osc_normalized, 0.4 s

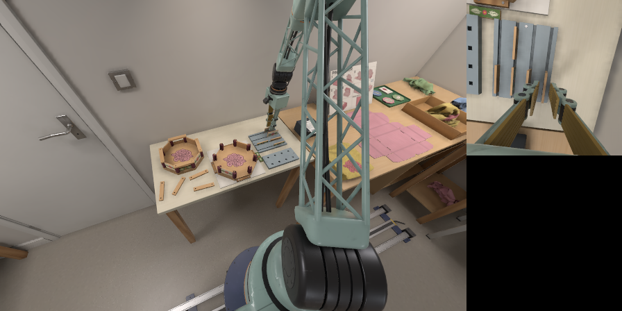R 759 -350 67, 0 0 -100, 100 0 0, 26. Camera 51 183 807, 59 -23 -78, -36 -93 0

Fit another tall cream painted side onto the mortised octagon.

[0.001, -0.001, -0.086, 0.000, 0.000, 0.000, 0.70]
